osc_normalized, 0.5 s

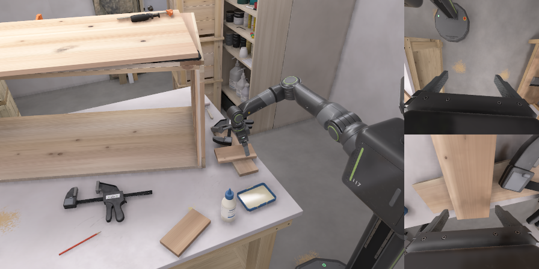R 288 -601 990, -26 5 -97, -20 -98 0, 110. L 310 319 1285, 0 0 -100, 0 100 0, 110. Camera 928 413 1998, -30 -73 -62, -92 39 -2

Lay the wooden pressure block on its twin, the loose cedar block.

[-0.048, 0.011, -0.183, 0.000, 0.000, 0.000, -1.00, 0.000, 0.000, 0.000, 0.000, 0.000, 0.000, -1.00]
